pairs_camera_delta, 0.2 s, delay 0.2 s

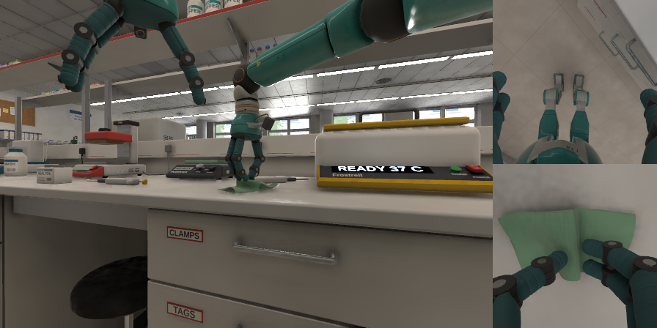R 1 26 508, -1 100 0, -72 0 -70, 14, tips 0 -16 144, 12 15 146, -12 15 146. L -138 -103 275, 0 100 0, 90 0 44, 126, tips 0 75 145, 12 -74 147, -12 -74 147. Camera 65, 0 -100 0

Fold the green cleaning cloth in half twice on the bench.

R: position x=+0 y=+18 z=+0 rotation rx=+0.1 ry=+0.0 rz=+0.1 grip=+4 thumb thumb_x=+0 thumb_y=-3 thumb_z=+1 index index_x=+0 index_y=+2 index_z=+1 middle middle_x=+0 middle_y=+2 middle_z=+1 | L: position x=+0 y=+0 z=+0
